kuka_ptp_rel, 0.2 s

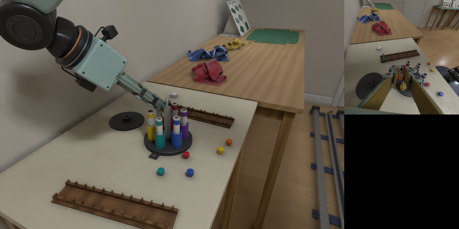R joints -11 56 85 -37 73 148, 809 -50 122, -30 -64 -71, -91 42 0, 22. Torso joints 147. Camera 497 432 407, 40 -77 -50, -89 -45 -2

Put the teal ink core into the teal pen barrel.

; hold
